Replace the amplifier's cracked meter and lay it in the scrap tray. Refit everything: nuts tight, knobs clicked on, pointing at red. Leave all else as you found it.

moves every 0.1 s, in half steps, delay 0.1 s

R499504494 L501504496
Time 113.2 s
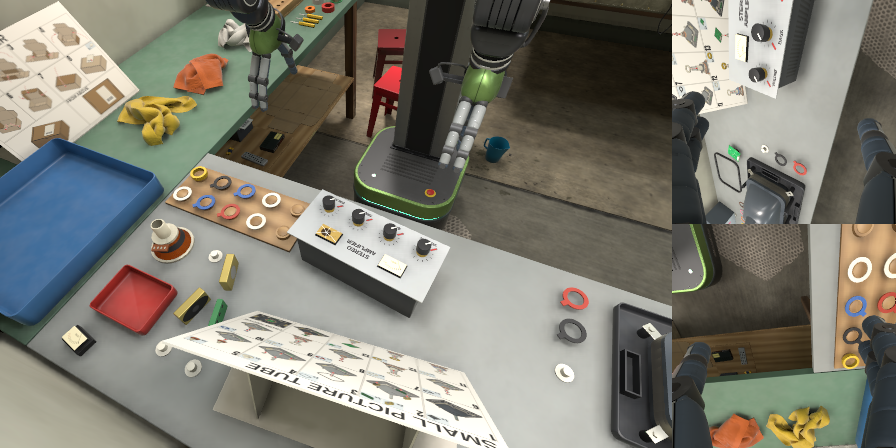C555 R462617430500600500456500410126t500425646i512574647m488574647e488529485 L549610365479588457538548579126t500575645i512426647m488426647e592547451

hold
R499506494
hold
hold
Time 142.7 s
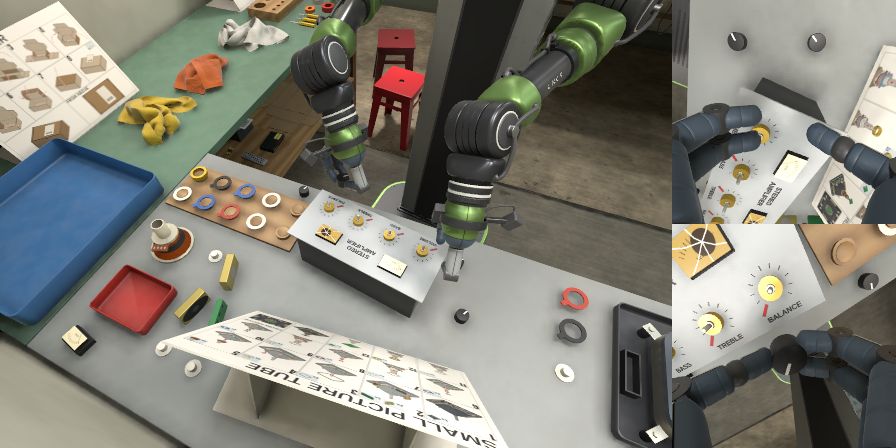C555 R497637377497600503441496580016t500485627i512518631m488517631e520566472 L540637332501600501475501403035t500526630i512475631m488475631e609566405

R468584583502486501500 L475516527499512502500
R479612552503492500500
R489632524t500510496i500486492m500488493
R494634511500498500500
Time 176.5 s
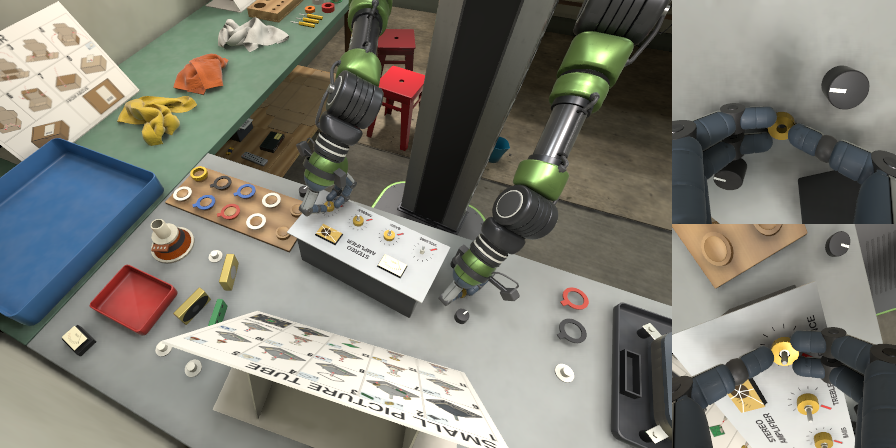C555 R491646364500600501579500561014t500483629i512514630m488514630e516566457 L559676327500600500418500443010t500512626i512485630m488484630e606566398

R499502502497636500500t500496500i500506500m500506500 L499458504500498500500t500512503i500492500m500492500
R500500500499638502500 L499420504t500513502i500492500m500493500
R500498503500638500500 L501392506t500509501
R500498503500638500500 L501374506t500504501
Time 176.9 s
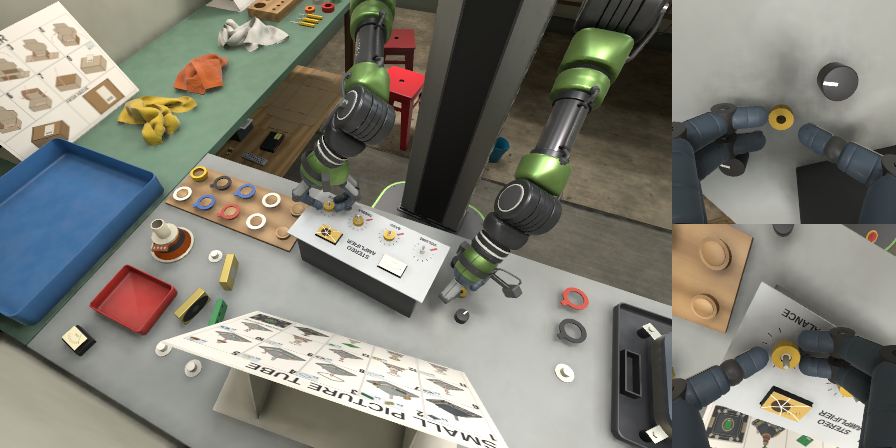C555 R491647364500600500599500488025t500478629i512520630m488520630e515564444 L559668327500600500418500442030t500524629i512477630m488476631e610567405

R500498503500638500500 L500366503500504500500
R499500502501638498500 L499366502501520498500
R499500502501638498500 L500374500501544498500
R499500502501638498500 L501408498501576498500
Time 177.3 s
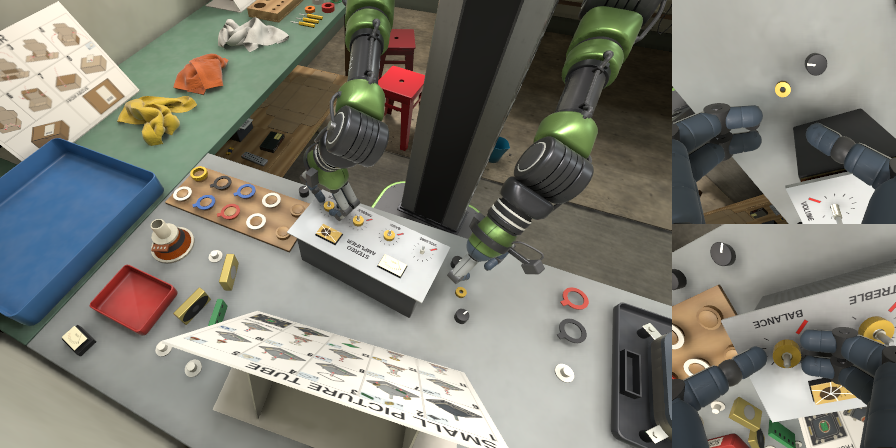C555 R491646364500600499560500420026t500478629i512521631m488521630e512560432 L559645327500600500415500447034t500526629i512475630m488475631e614566412

R500500503501638498500 L502446497501600498500
R500500503500638497500 L504478495502618501500
R500500503500638497500 L505492494500624500500
R500500503500638497500 L505496494493626502500
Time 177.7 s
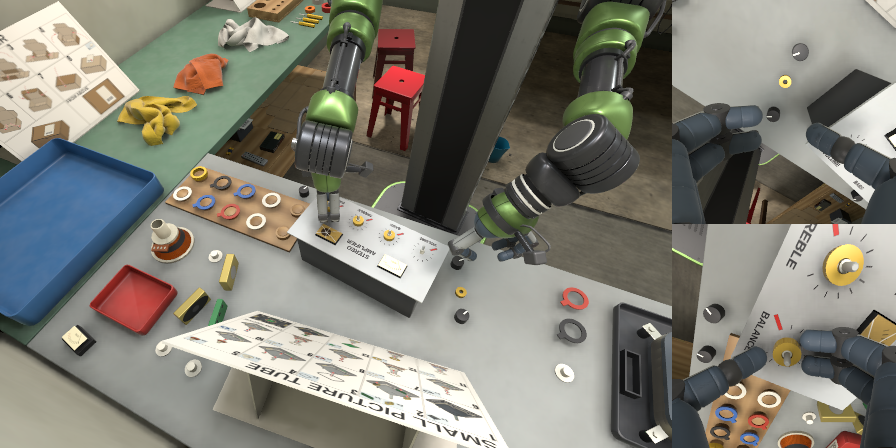C555 R491647364499600499484499401026t500478629i512521631m488521630e507558427 L560636327501600500400501501034t500526629i512475630m488475631e611567406

R500500503500638497500 L504498495486624505500
R500500503500638497500 L504500498478624506500
R500500503498636499500 L504500498474622505500
R502500504498636499500 L504500498472622501500
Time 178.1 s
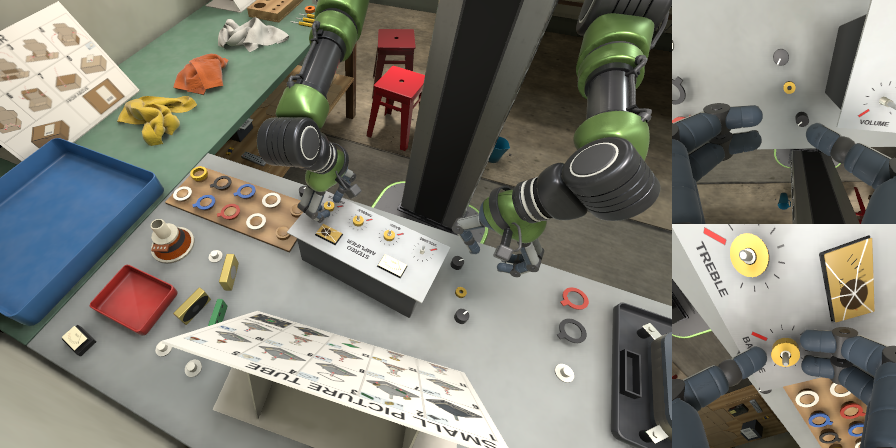C555 R491646364500600500417500444026t500478629i512521631m488521630e505560433 L561636325496599491426503567034t500526629i512475630m488475631e608566400

R500500503498638499500 L504498498472622494500
R500500503498638499500 L502500497474622488500
R498502503498638499500 L504500498475620484500
R498502503498638499500 L502500497476618479500
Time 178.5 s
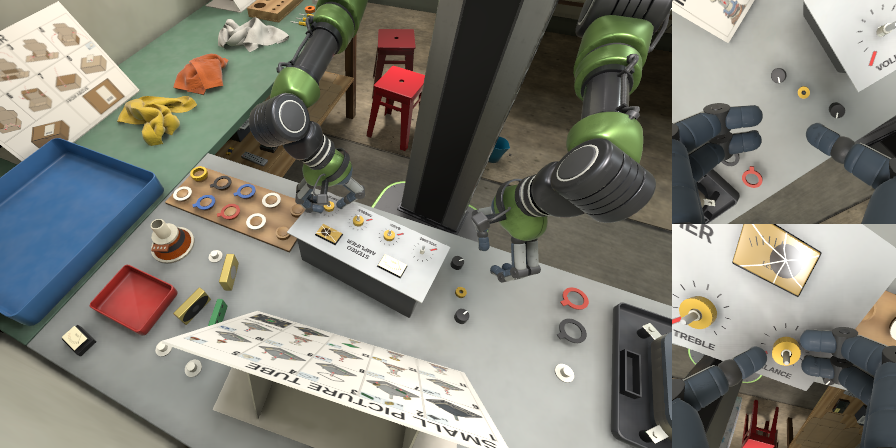C555 R491646364500600501402500520026t500478629i512521631m488521630e508564446 L561636324488597480488518598034t500526629i512475630m488475631e606566397

R498502503497638500500 L502500497478618476500
R499500502497638500500 L502498497480618473500
R499500502496630502500 L504500495485618469500
R500500500496592502500 L504500495488618469500
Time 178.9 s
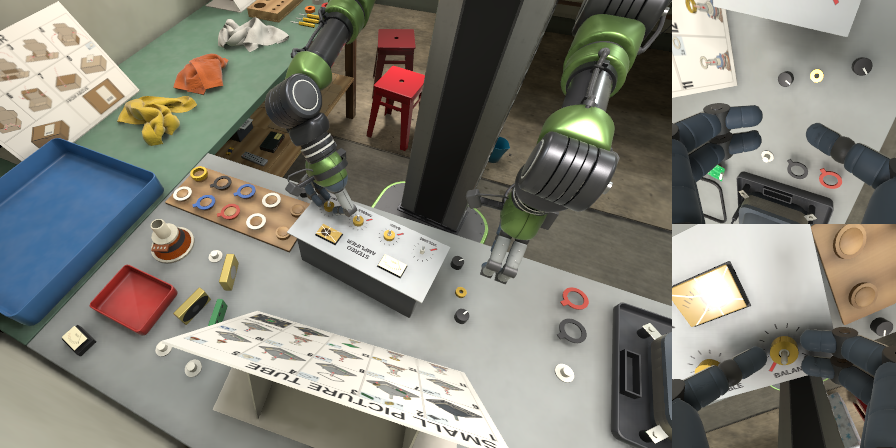C555 R491646364501600501447499585026t500478629i512521631m488521630e514566458 L562635323485596477555527579034t500526629i512475630m488475631e605566397

R500500500496548502500 L502500494492618467500
L502498494497620468500
R498502503 L502498494501620468500
L504500495508622469500
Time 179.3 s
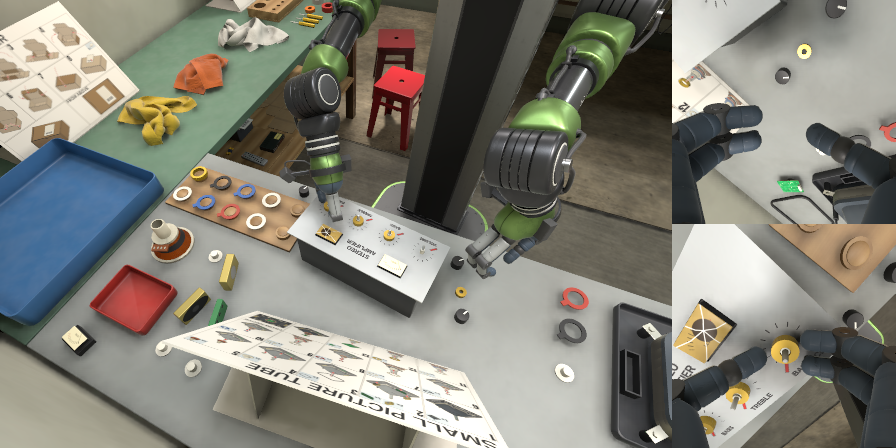C555 R491646363501600500475500597026t500478629i512521631m488521630e515566460 L562635321489598482596515522034t500526629i512475630m488475631e603566397

L504500495514622471500
L504500495516622475500
L505500494516622479500
L506500495510622487500
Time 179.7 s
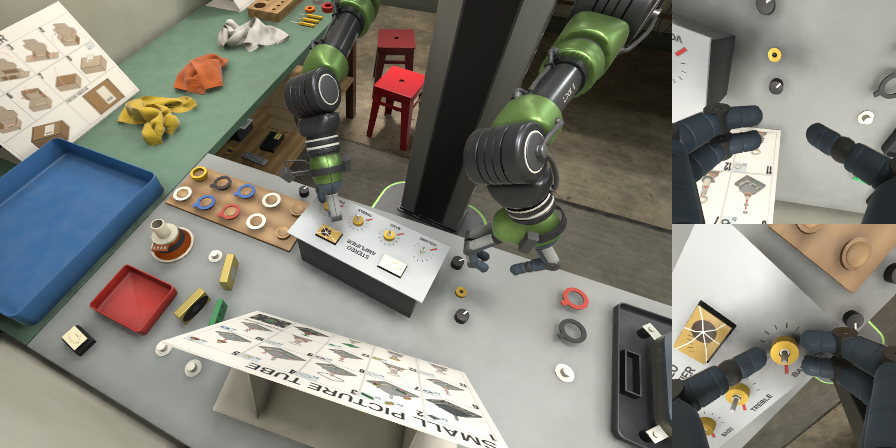C555 R491646364500600500475500597026t500478629i512521631m488521630e515566461 L563635320496600496588501453034t500526629i512475630m488475631e604566399

L505500496505622494500
L505498496500618497500
L504498498497612500500
L502498497497592500500
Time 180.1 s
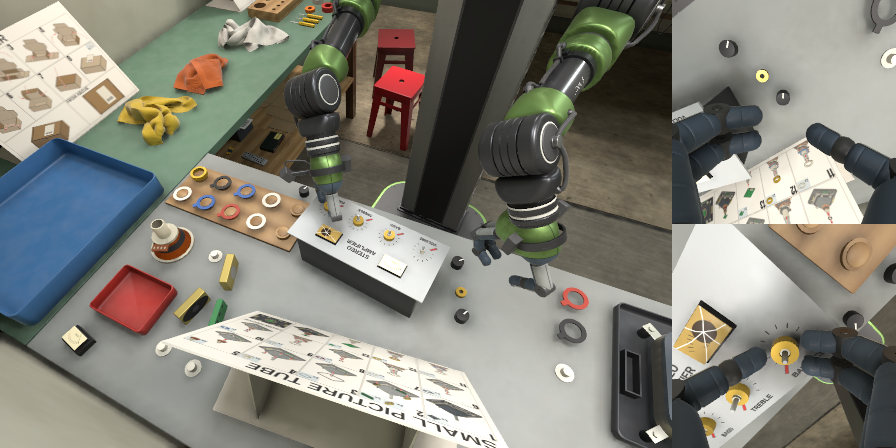C555 R491646364500600500475500597026t500478629i512521631m488521630e515566461 L564635319500600501537501407034t500526629i512475630m488475631e610566406

L501500498499568502500
L500500500499540502500
hold
hold
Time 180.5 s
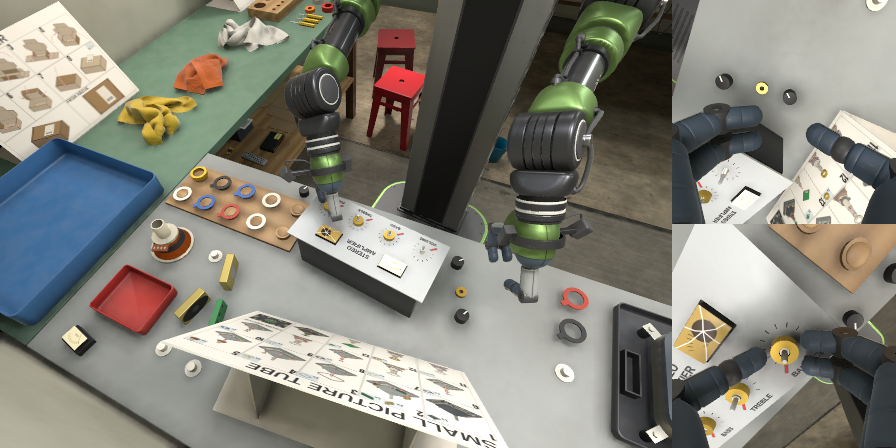C555 R491646364500600500475500597026t500478629i512521631m488521630e515566461 L564635318500600500499500400034t500526629i512475630m488475631e612567409

hold
hold
hold
R500502503500498500500t500504500i500496500m500496500
R498502503500496500500t500505500i500495500m500495500
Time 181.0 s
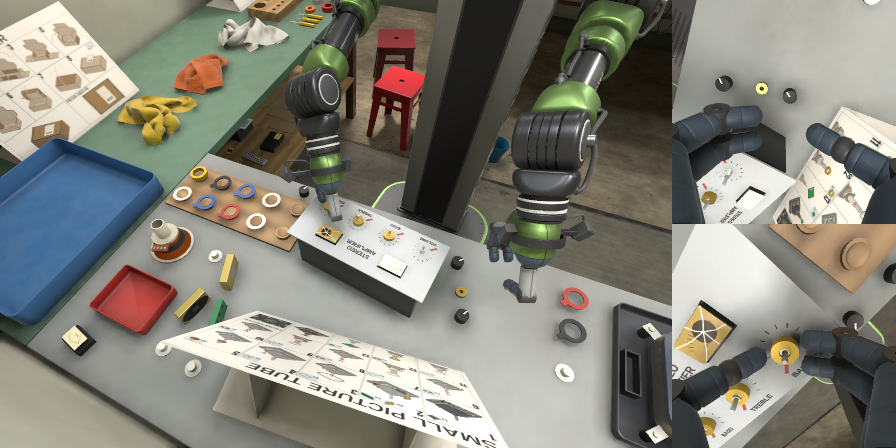C555 R491646364500600500475500597024t500479629i512520631m488520630e515566461 L565635318500600500498500400034t500526629i512475630m488475631e612567409

R498502503500494500500t500505500i500495500
Rt500505500i500495500m500495500
R500502503500494500500t500500499i500495500m500495500
R499502504500490500500t500499500i500495500m500495500
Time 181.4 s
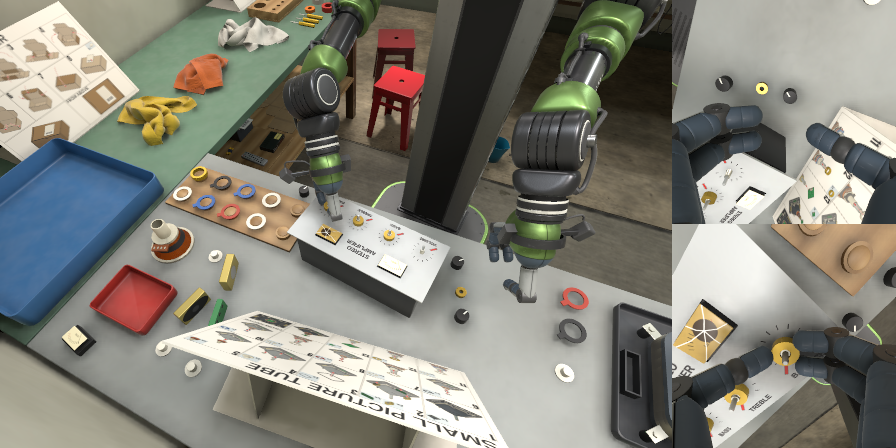C555 R491646363500600500472500596014t500483630i512514631m488515631e515566460 L565635318500600500498500400034t500526629i512475630m488475631e612567409

R499502504500472500500t500502499i500500499m500500499
R500502503500448500500t500506498i500498499m500499499
R500502503500414500500t500509496i500497498m500498498
R499502504500386500500i500495498m500496498
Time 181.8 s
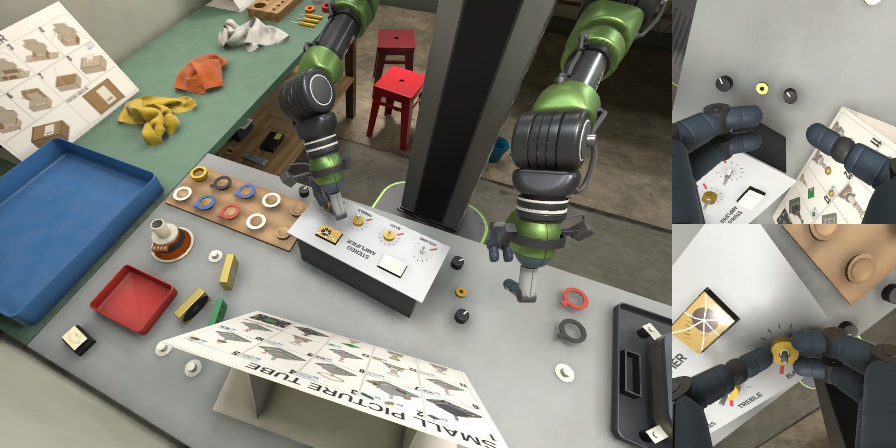C555 R491646364500600500448500586013t500484629i512514631m488514630e514566457 L565635318500600500498500400034t500526629i512475630m488475631e612567409

R501502506500368500500i500495497
R501502506501360498500
R501502506501358498500
R499502504501358498500
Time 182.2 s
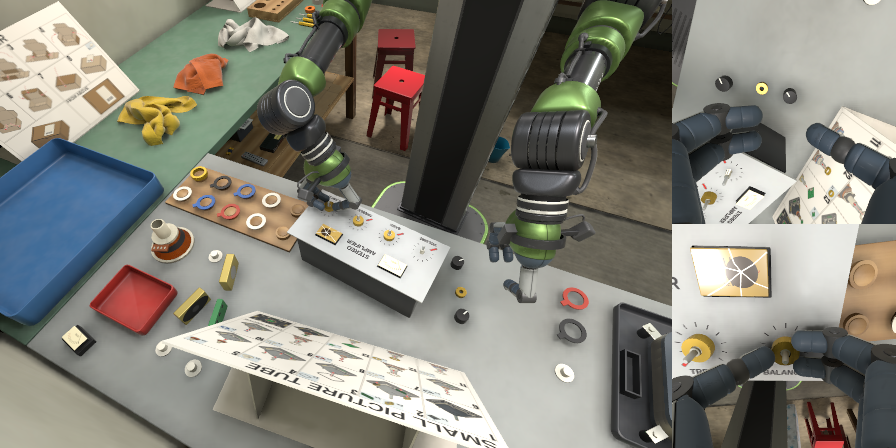C555 R491646364499600500403499523013t500484629i512514630m488514630e508564445 L565635318500600500498500400034t500526629i512475630m488475631e612566409

R499502504501358498500
R499502504501358498500
R499502504501358498500
R499502504502358501500
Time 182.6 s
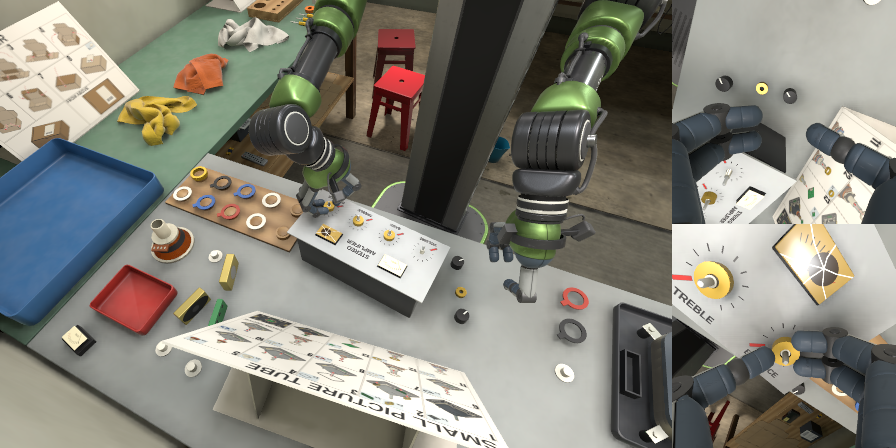C555 R491646364500600499417499444013t500484629i512514630m488514630e505560432 L565635318500600500498500400034t500526629i512475630m488475631e612566409

R499502504502358501500
R499502504502358501500
R499502504502358501500
R499502504502358501500
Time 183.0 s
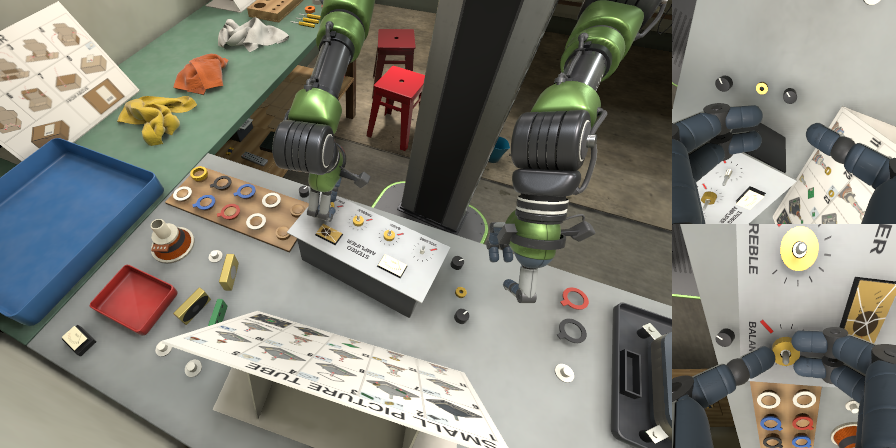C555 R491646364500600499486499401013t500485629i512514630m488514630e507558427 L565635318500600500498500400034t500526629i512475630m488475631e612567409

R499502504500358500500
R499502504500358500500
R499502504499356502500
R500502503499356502500
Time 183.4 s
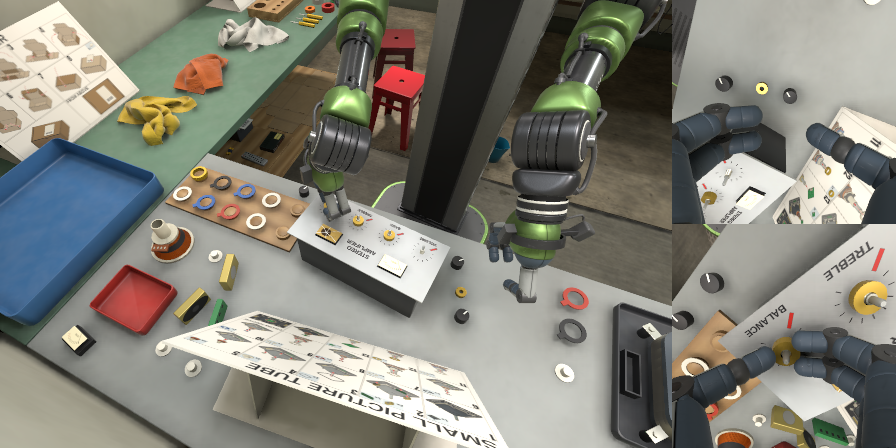C555 R491646364501600500563499422013t500485629i512515630m488515630e512561433 L565635318500600500498500400034t500526629i512475630m488475631e612567409

R500502503498356503500
R500502503498358503500
R500502503498356503500t500505498i500494497m500494497
R500500503497356500500
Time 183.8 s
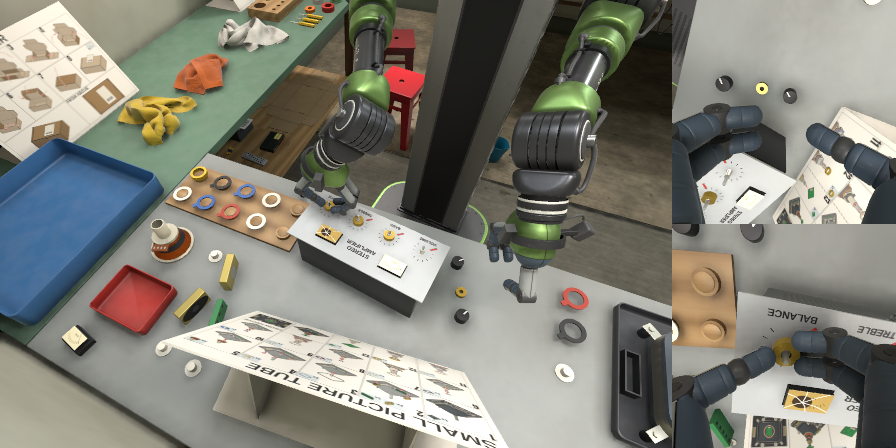C555 R491646364501600501600499494012t500485629i512514630m488515630e515565447 L565635318500600500498500400034t500526629i512475630m488475631e612567409

R500500503497356500500
R500498503497366500500
R500492503496404502500
R500482503494448501500
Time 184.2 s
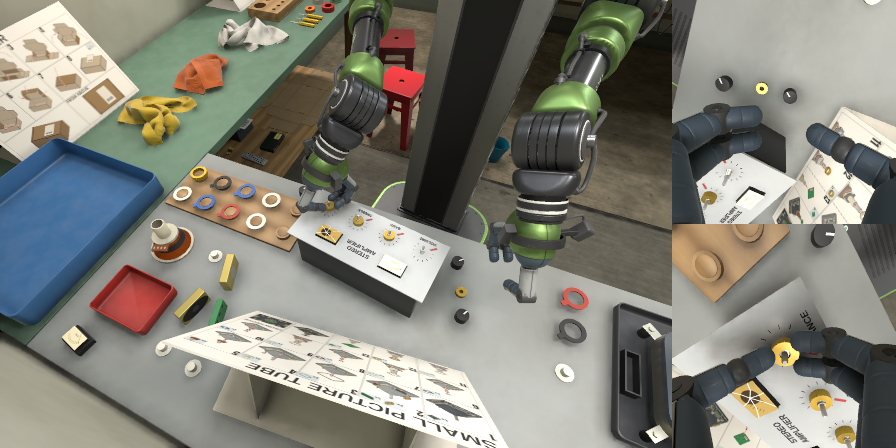C555 R491646364500600502576499565012t500484629i512513630m488514630e516566459 L565635318500600500498500400034t500526629i512475630m488475631e612567409

R500468503
R500460503
R504462505497506498500
R507472510498516499500
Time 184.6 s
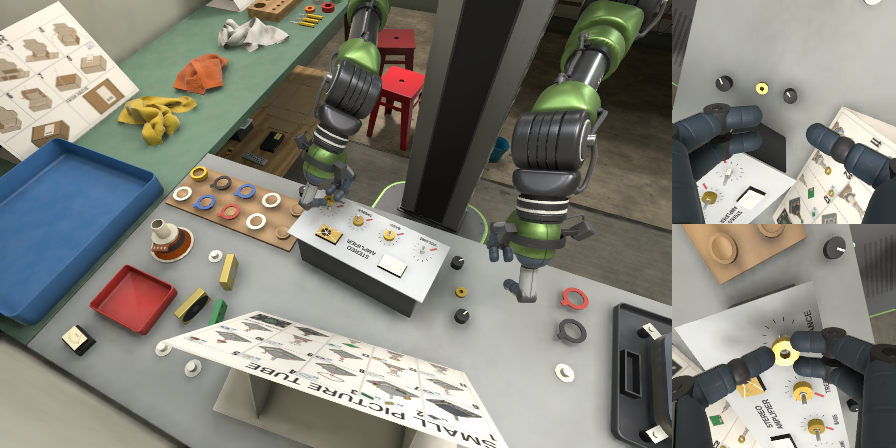C555 R491640364500600500571500571012t500485629i512513630m488514630e517566462 L565635318500600500498500400034t500526629i512475630m488475631e612567409

R517486518500528500500
R522494524500538500500
R527500527500544500500
R527502530500548500500
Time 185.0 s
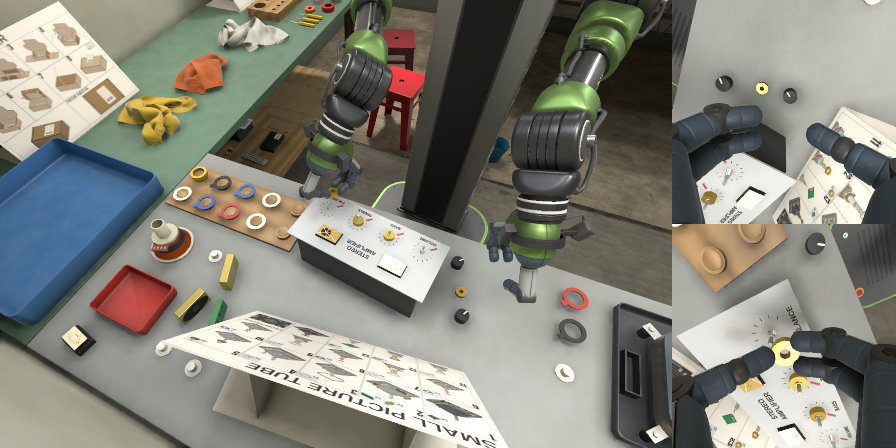C555 R494638367500600500583500556012t500485629i512513630m488514630e517567464 L565635318500600500498500400034t500526629i512475630m488475631e612567409

R529504531500548500500
R531504533500550500500
R528504533500550500500
R528504533500550500500
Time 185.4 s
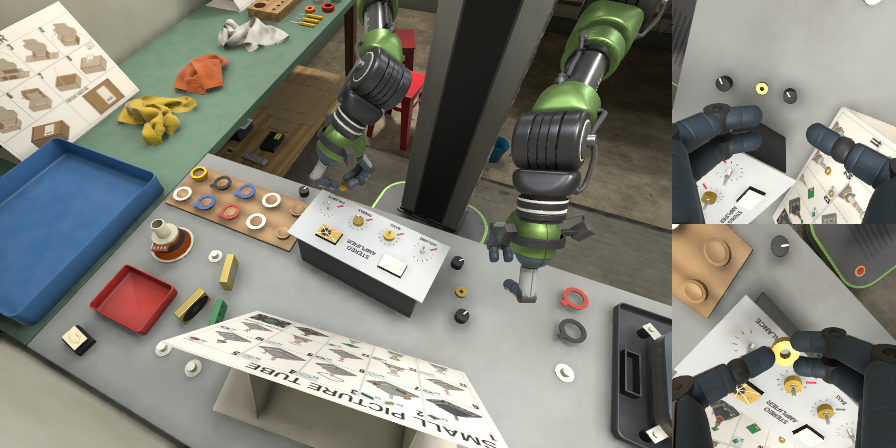C555 R499638372500600500596500530012t500485629i512513630m488514630e517567465 L565635318500600500498500400034t500526629i512475630m488475631e612567409

R528504533500548500500
R531506533500548500500
R531512533501548498500
R529526531501548498500
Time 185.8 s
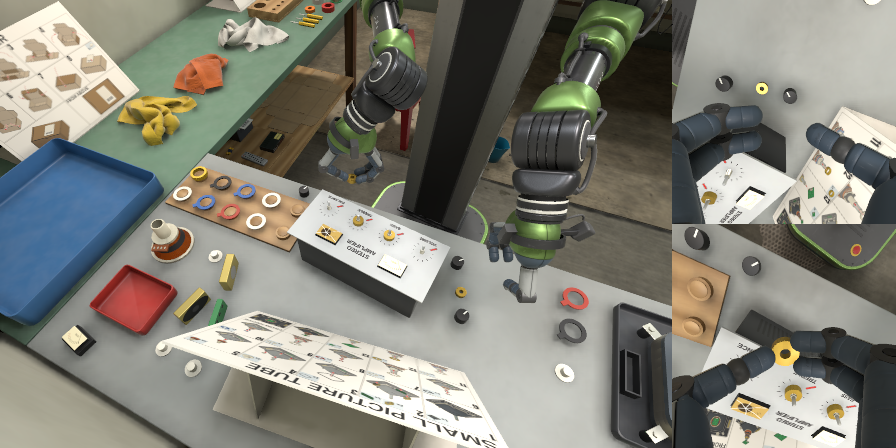C555 R504639377500600499600500501012t500485629i512513630m488514630e517567465 L565635318500600500498500400034t500526629i512475630m488475631e612567409

R522564524501538498500
R516602519501528498500
R507630510
R502636507500506500500
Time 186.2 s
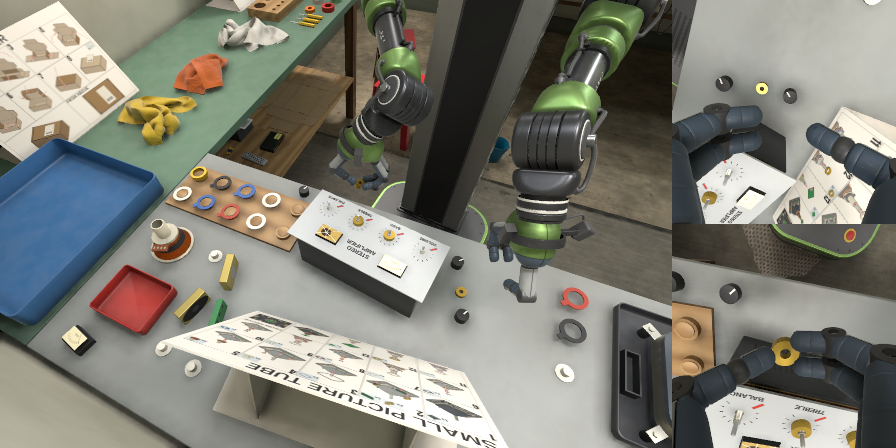C555 R508653380500600500598500482012t500485629i512513630m488514630e518566460 L565635318500600500498500400034t500526629i512475630m488475631e612567409

R500624503
R500604503
R500578503
R499558504
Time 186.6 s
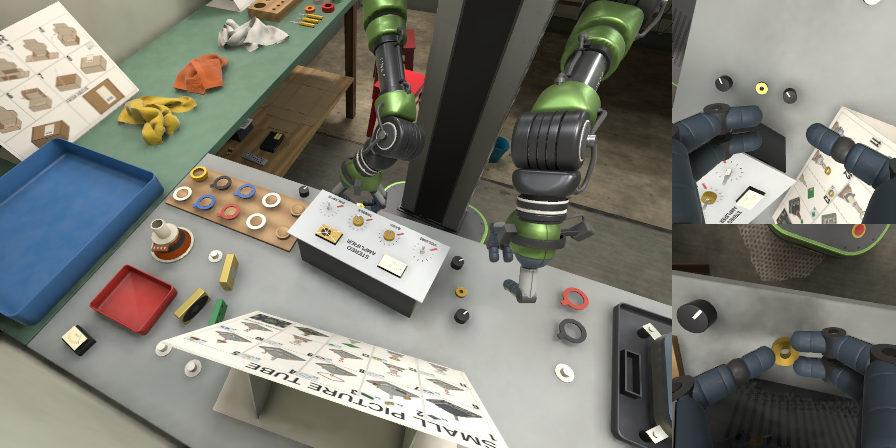C555 R508672380500600500598500482012t500485629i512513630m488514630e519565448 L565635318500600500498500400034t500526629i512475630m488475631e612567409

R499534504
hold
hold
hold
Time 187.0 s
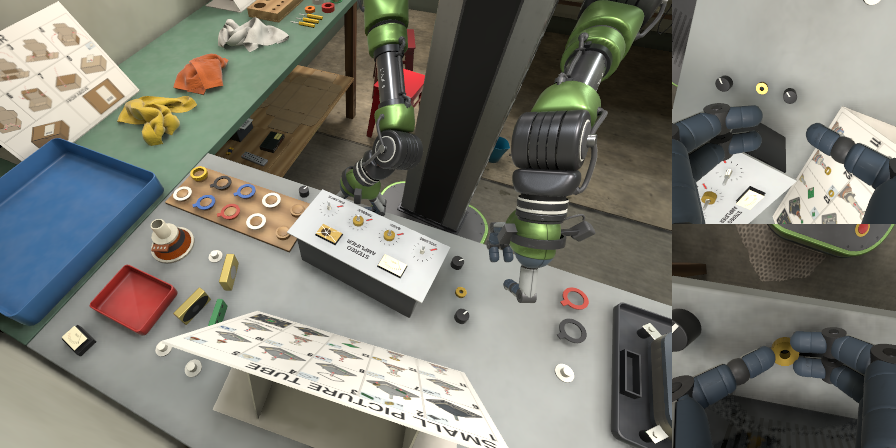C555 R508676380500600500598500482012t500485629i512513630m488514630e519564444 L565635318500600500498500400034t500526629i512475630m488475631e612566409

hold
R500504503500502500500t500502499i500497499m500497498
Rt500501500i500499500m500499500
Rt500499500i500502500m500502500
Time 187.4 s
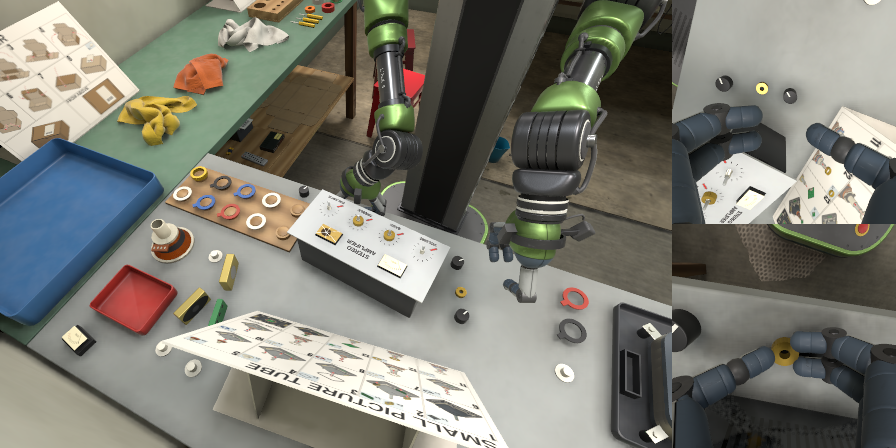C555 R508676380500600500598500481013t500484629i512513629m488514630e519564444 L565635318500600500498500400034t500526629i512475630m488475631e612566409

R498500503t500498499i500503500m500503500
R498482503500498500500t500496500i500504500m500505500
R499456504t500491500i500509500m500509500
R499420504i500509501m500508501
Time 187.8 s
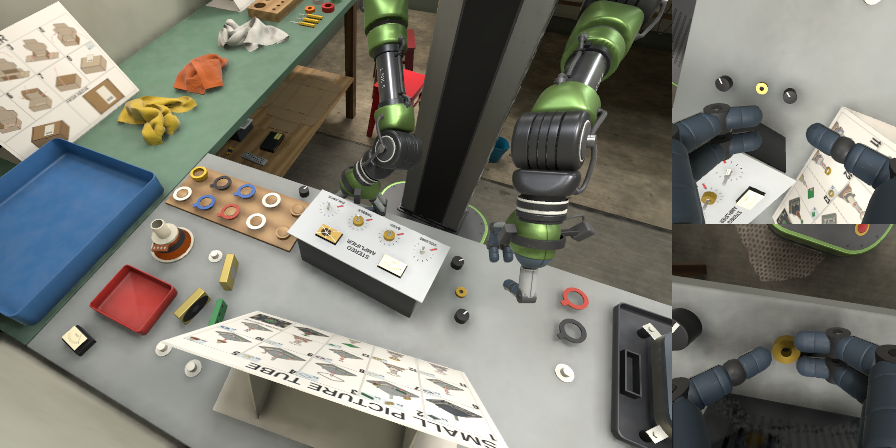C555 R508674380500600500598500482023t500479629i512518630m488519630e519565447 L565635318500600500498500400034t500526629i512475630m488475631e612567409

R500394503
R500376503
R500368503497504500500
R499368502487520500500t500500501m500501500
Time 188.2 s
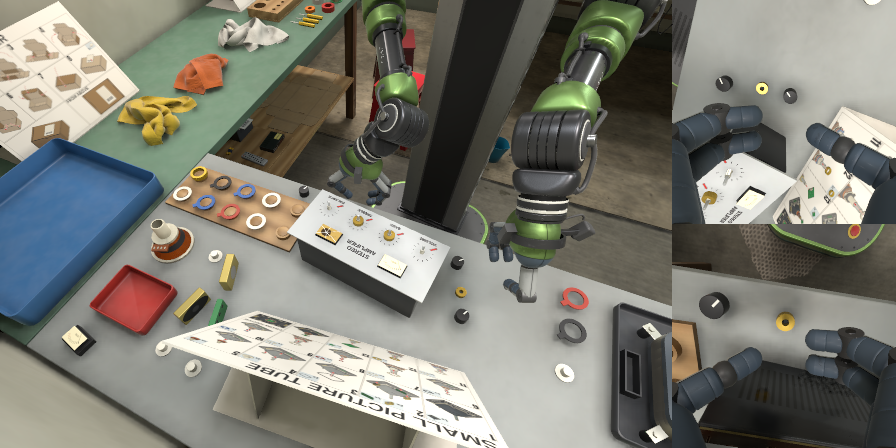C555 R508654380500600499598500481033t500474629i512525630m488524631e518566459 L565635318500600500498500400034t500526629i512475630m488475631e612567409

R500376497477542500500
R499408492471572496500
R499446484468598489500
R497478480470614483500
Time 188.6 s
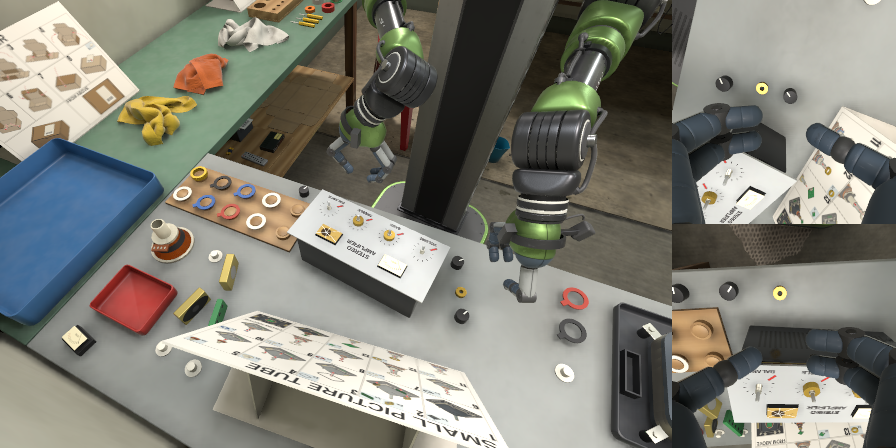C555 R508637379499599484586493449034t500474630i512525630m488525631e517567465 L565635318500600500498500400034t500526629i512475630m488475631e612567409

R497492478476618479500
R497498478482618474500
R497500478487618470500
R497500478491618468500
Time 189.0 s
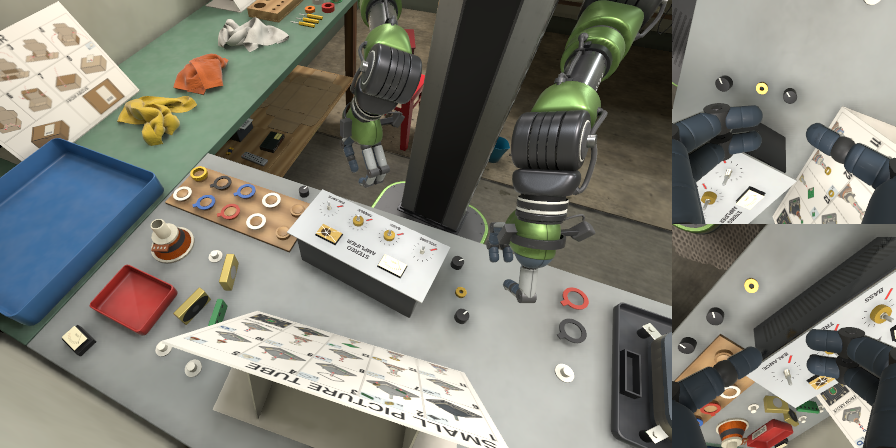C555 R507636374497596473532475409034t500474630i512525630m488525631e517566461 L565635318500600500498500400034t500526629i512475630m488475631e612567409

R497500478495616466500
R497498478498616466500
R496498475501616466500
R496500475507618468500
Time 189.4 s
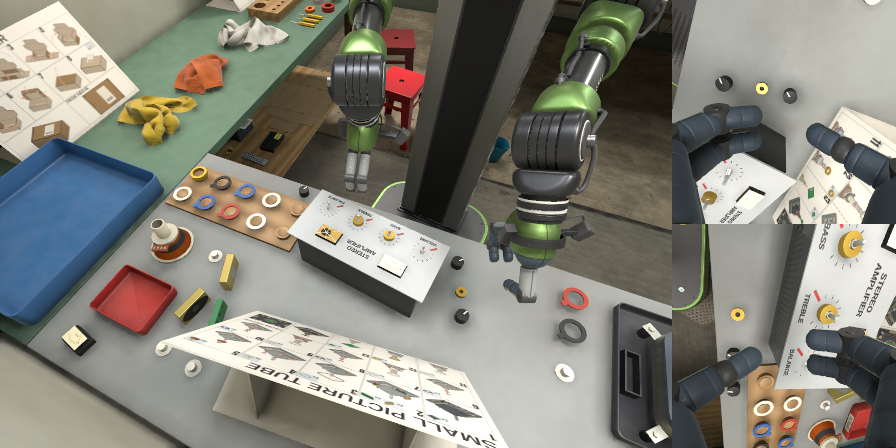C555 R507636369496596473462474411034t500474630i512525630m488525631e516566455 L565635318500600500498500400034t500526629i512475630m488475631e612567409

R496500475511618468500
R498500476516618472500
R498500476519618474500
R498500476523620480500
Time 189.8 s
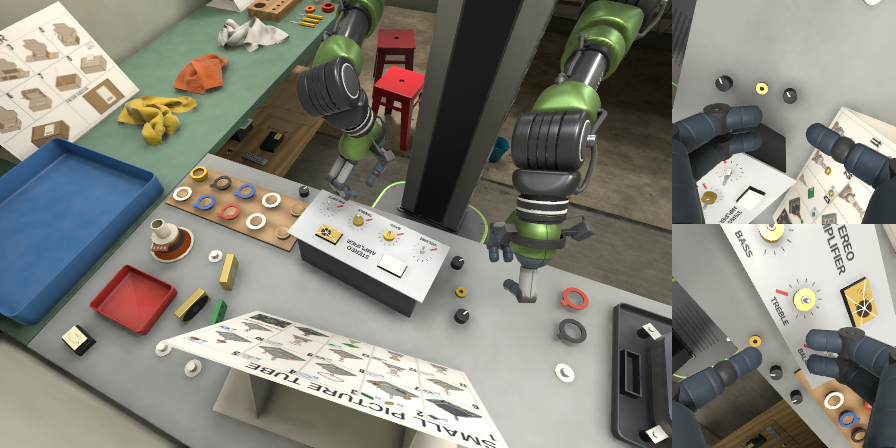C555 R507636365497599483411490456034t500474630i512525630m488525631e513565451 L565635318500600500498500400034t500526629i512475630m488475631e612567409

R496498475525622483500
R498498476522622487500
R499500474514622491500
R500500477508622493500
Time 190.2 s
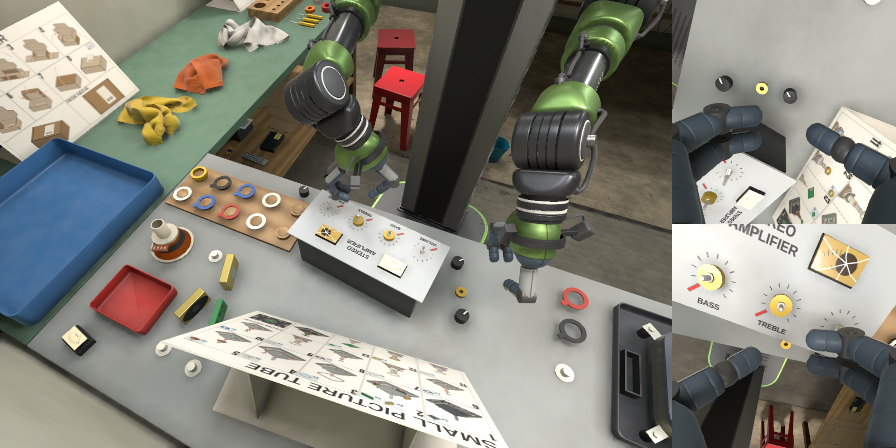C555 R506635360499600499403499525034t500474630i512525630m488525631e513565449 L565635318500600500498500400034t500526629i512475630m488475631e612567409

R500500477502620497500
R498500479500616500500
R498504479497608500500
R498518486497580500500
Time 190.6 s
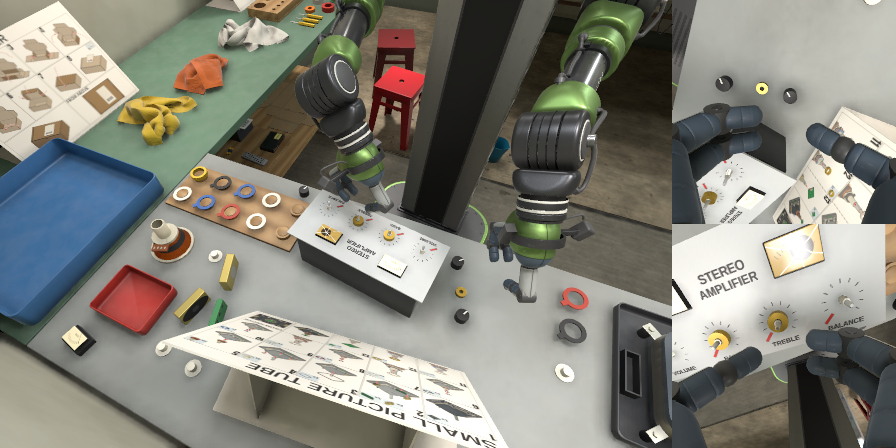C555 R506635356500600501441499581034t500474630i512525630m488525631e515566455 L565635318500600500498500400034t500526629i512475630m488475631e612567409

R500532493497550500500
R500530500
hold
R498506503
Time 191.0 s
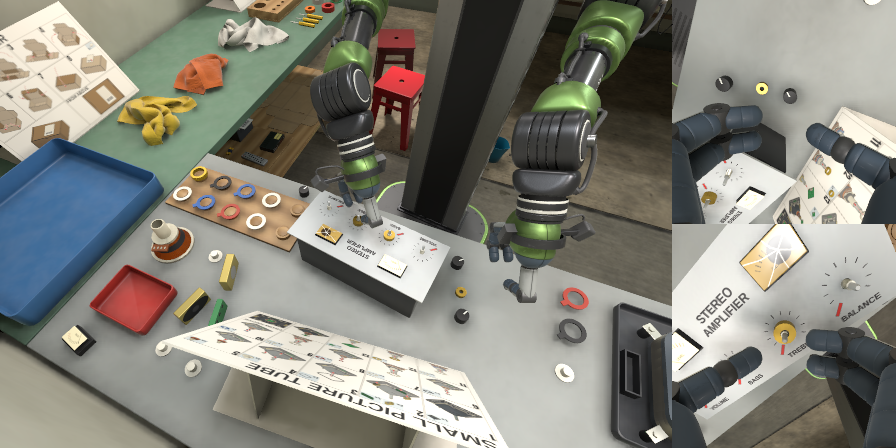C555 R506639354501600500460500592034t500474630i512525630m488525631e515566455 L565635318500600500498500400034t500526629i512475630m488475631e612567409

R498502503499500502500
hold
hold
R499516504t500505500i500495500m500495500
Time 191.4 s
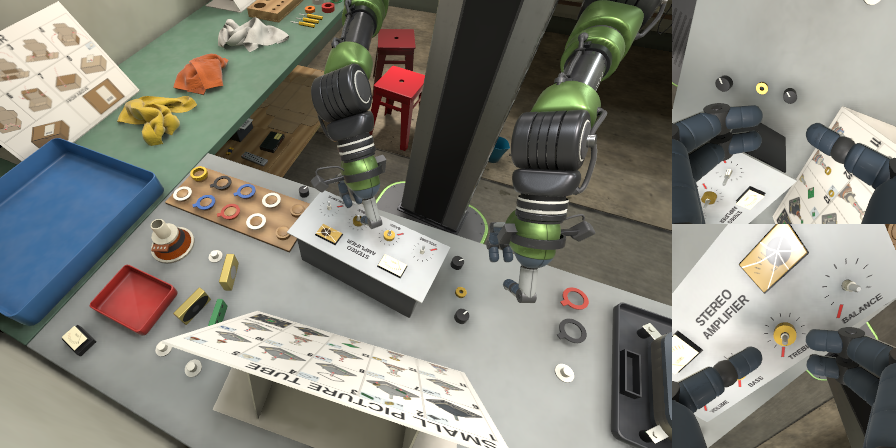C555 R506640354500600500461500592034t500474630i512525630m488525631e515566456 L565635318500600500498500400034t500526629i512475630m488475631e612567409

R498532503
R498542503t500505500i500495500m500495500
R499540502t500505500i500495500m500495500
R499528502500498500500t500505500i500495500m500495500
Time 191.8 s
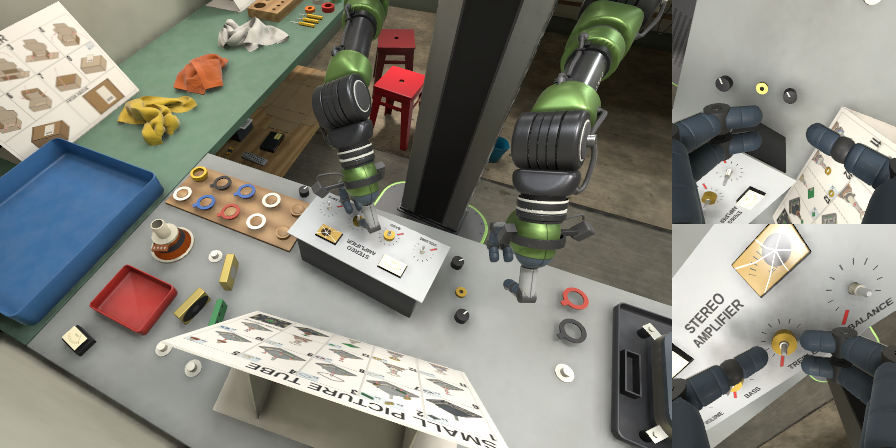C555 R506645354500600500460500592022t500480630i512519630m488519631e515566454 L565635318500600500498500400034t500526629i512475630m488475631e612567409

R499514502500496500500t500505500i500495500m500495500
R499504504500494500500t500505500i500495500m500495500
R499502504500494500500t500500499i500495500m500495500
R499502504500494500500i500500499m500495500
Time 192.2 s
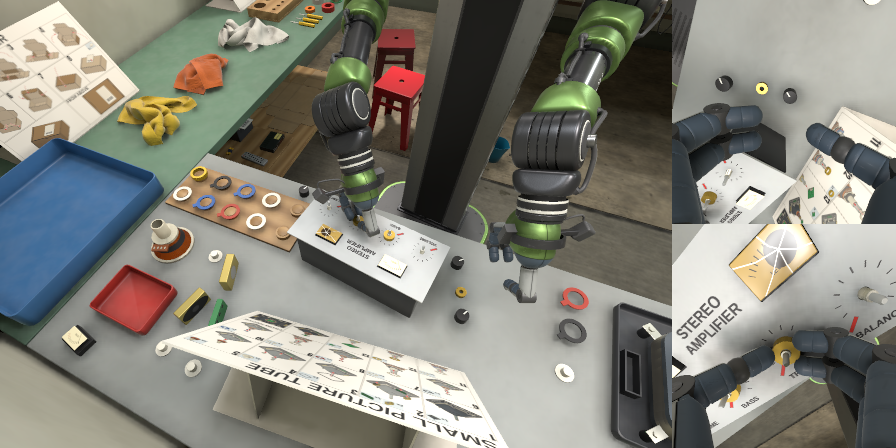C555 R506647354500600500458500591013t500484630i512515631m488514631e515566453 L565635318500600500498500400034t500526629i512475630m488475631e612566409

R499502504500492500500t500504498i500499499m500499499
R500502503498474499500t500507497i500497498m500498498
R500502503500448500500t500507497
R499502504500412500500t500505498
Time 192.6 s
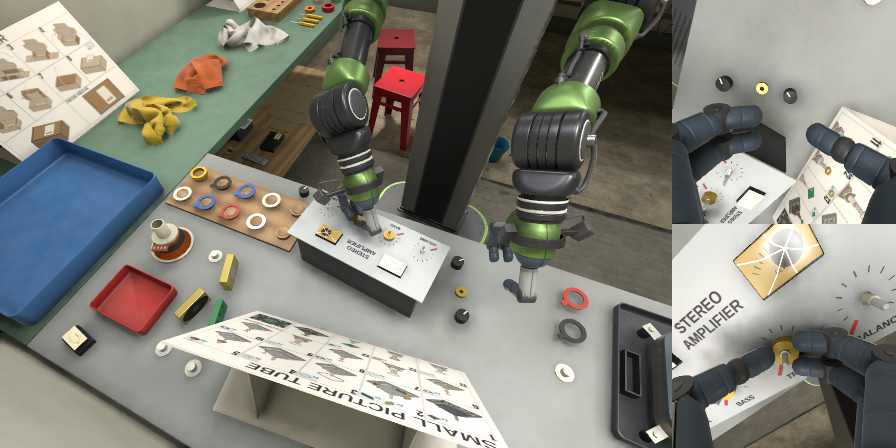C555 R506647354500600500446500584012t500485629i512515630m488513631e514566452 L565635318500600500498500400034t500526629i512475630m488475631e612567409

R499502504500384500500t500505498m500497498
R499502504500368500500
R499502504500360500500t500506497i500495498m500496498
R499502504501358498500t500507497
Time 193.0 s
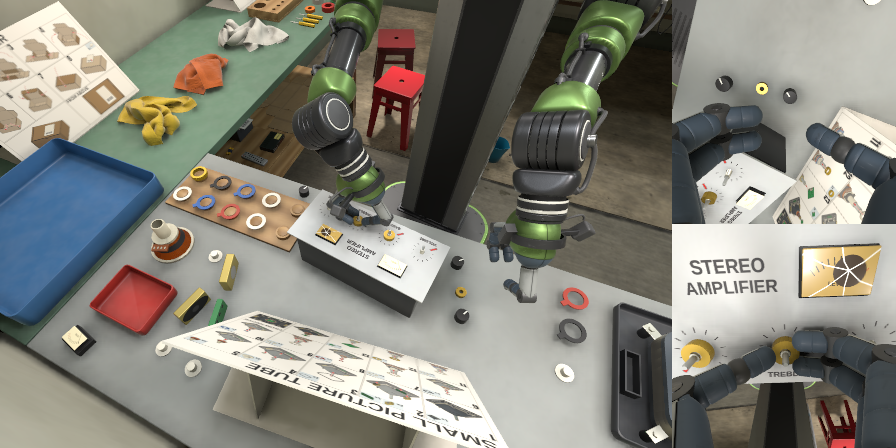C555 R506647354499600500404499529012t500485629i512515630m488513631e511563441 L565635318500600500498500400034t500526629i512475630m488475631e612566409

R499502504501358498500
R499502504501358498500
R499502504503358500500m500495497
R499502504503358500500
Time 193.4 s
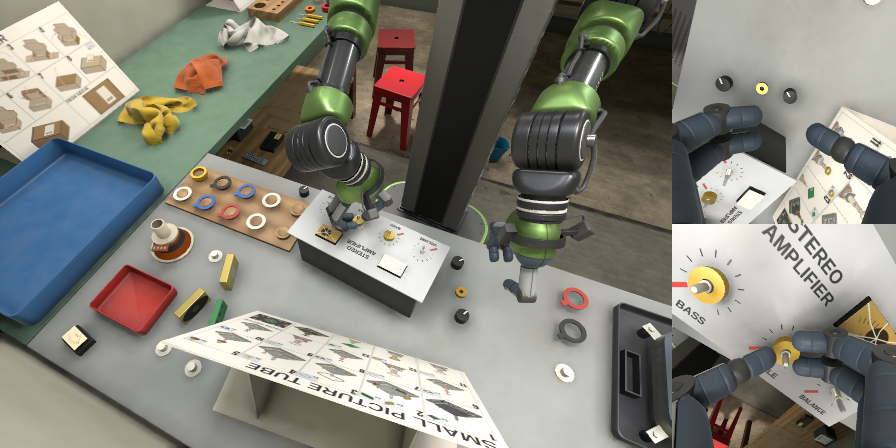C555 R506647355500600499414499449012t500485629i512515630m488514630e508558426 L565635318500600500498500400034t500526629i512475630m488475631e612566409

R499502504502358501500
R499500504502358501500
R499500504502356501500
R499502504502356501500
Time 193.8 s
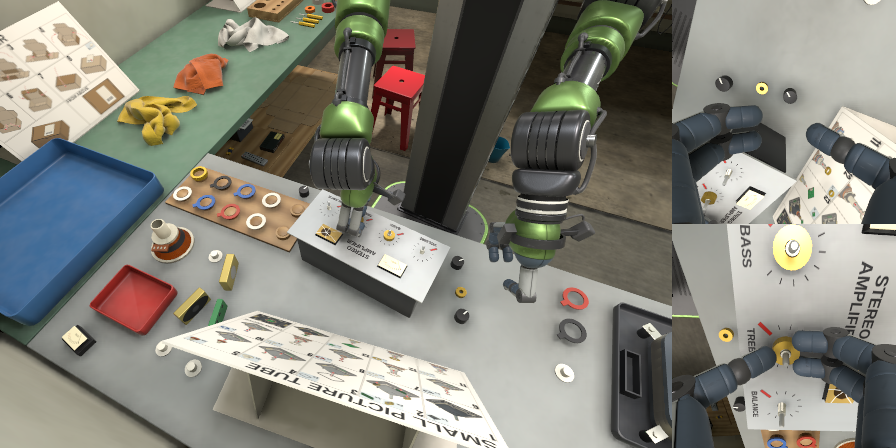C555 R506647355501600499480499402012t500485629i512515630m488514630e511553417 L564635318500600500498500400034t500526629i512475630m488475631e612567409

R499502504500356503500
R499502504500358503500
R499502504499358504500
R500502503500356503500
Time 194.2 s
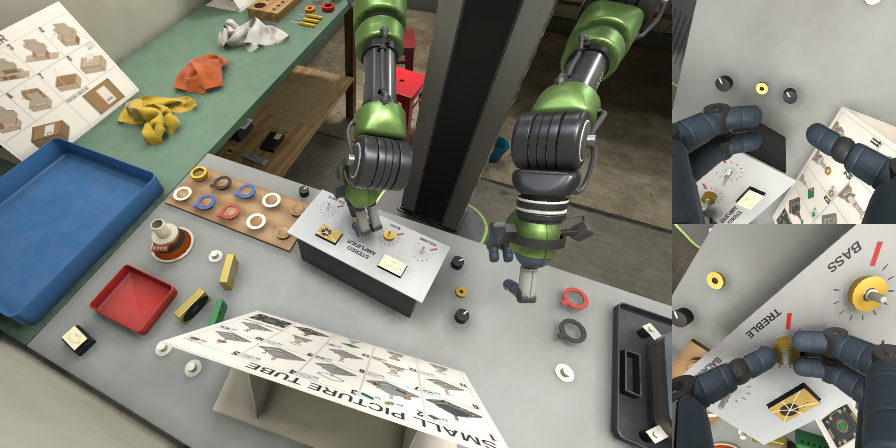C555 R506647355501600500558499419012t500486629i512515630m488514631e516556422 L565635318500600500498500400034t500526629i512475630m488475631e612567409

R500502503499356502500
R500502503499356502500
R500502503498356503500
R500502503498356503500
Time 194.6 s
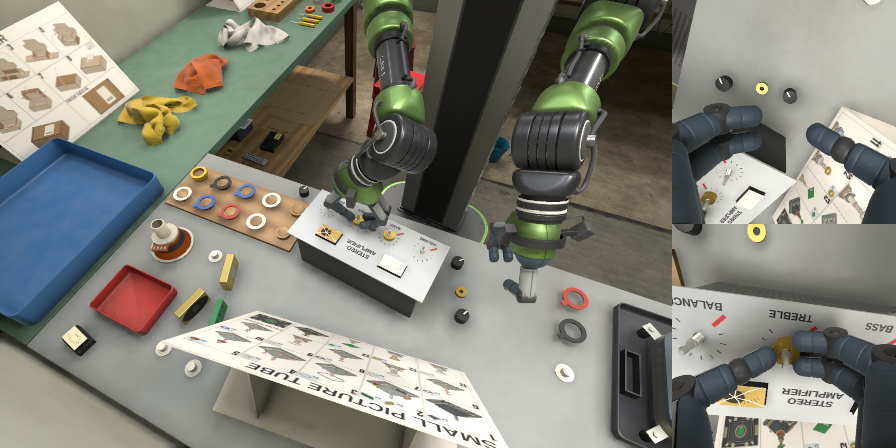C555 R505647354501600501599499489011t500486629i512515630m488514630e518562435 L565635318500600500498500400034t500526629i512475630m488475631e612567409

R500502503496356502500
R500502503497356500500
R500502503496364502500
R499502504496402502500
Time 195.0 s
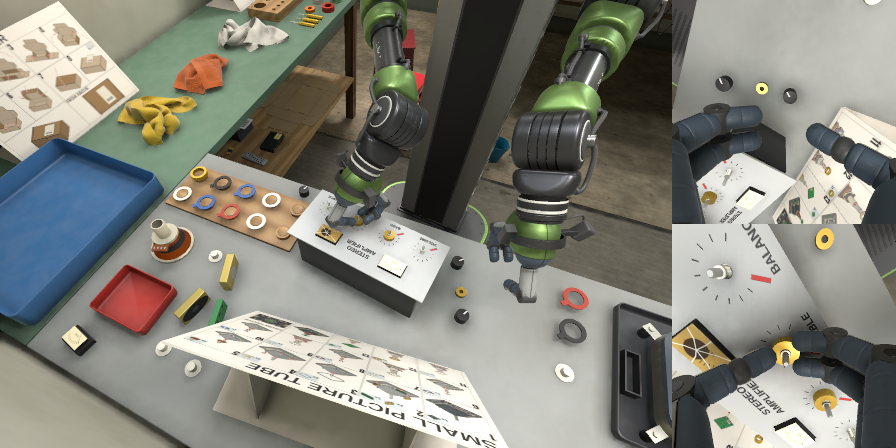C555 R506647354501600502575498566011t500486629i512514631m488514630e517565449 L565635318500600500498500400034t500526629i512475630m488475631e612567409

R499502504t500506498i500494497
hold
hold
hold
